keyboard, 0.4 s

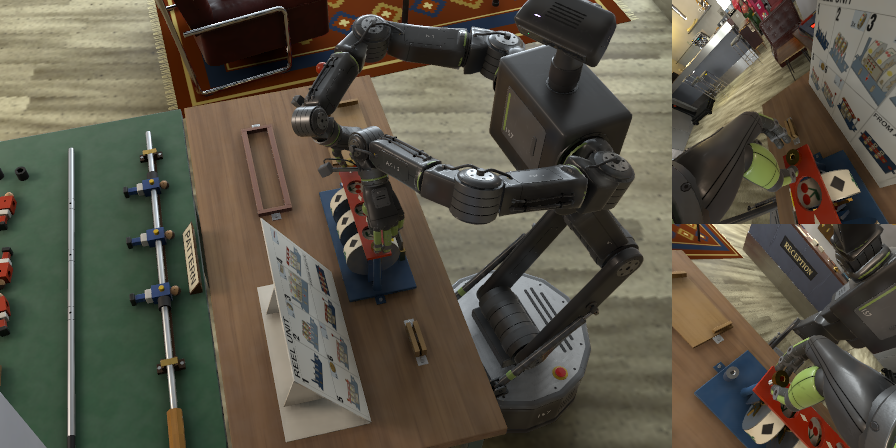R -21 1347 1299, 1 100 0, 88 -1 47, 19, tips 16 29 124, 24 63 125, 6 63 125, -10 43 56, -22 42 51. L 33 1341 1052, -1 100 1, -30 -1 95, 36, tips 15 -22 124, 24 -73 125, 7 -72 126, -10 -40 66, -21 -39 60. Base. Camera 2392, -3 77 63, 100 4 0

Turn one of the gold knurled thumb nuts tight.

R> x15 thumb -2 0 0 middle 0 1 0 L> d1 s2 x1
